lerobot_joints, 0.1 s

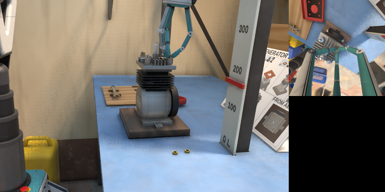R joints 101 41 -86 69 -85 102 -69, 626 -227 1012, -6 5 -100, 14 -99 -5, 8, tips 0 -10 199, 9 5 199, -9 5 199. Torso joints 311. Camera 443 -1052 1121, 13 95 -29, 99 -12 5
{"j1.pos": 100.7, "j2.pos": 41.4, "j3.pos": -85.8, "j4.pos": 69.4, "j5.pos": -84.5, "j6.pos": 101.6, "j7.pos": -69.3, "grip.pos": 5, "thumb_x.pos": 0.0, "thumb_y.pos": -10.1, "thumb_z.pos": 198.6, "index_x.pos": 9.1, "index_y.pos": 5.2, "index_z.pos": 198.6, "middle_x.pos": -9.5, "middle_y.pos": 5.3, "middle_z.pos": 198.6, "t1.pos": 311.2}

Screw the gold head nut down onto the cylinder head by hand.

{"j1.pos": 101.2, "j2.pos": 41.4, "j3.pos": -86.7, "j4.pos": 69.7, "j5.pos": -84.4, "j6.pos": 101.1, "j7.pos": -30.0, "grip.pos": 0, "thumb_x.pos": 0.0, "thumb_y.pos": 0.6, "thumb_z.pos": 194.9, "index_x.pos": -4.8, "index_y.pos": -2.7, "index_z.pos": 192.8, "middle_x.pos": 3.4, "middle_y.pos": -2.6, "middle_z.pos": 192.6, "t1.pos": 311.5}
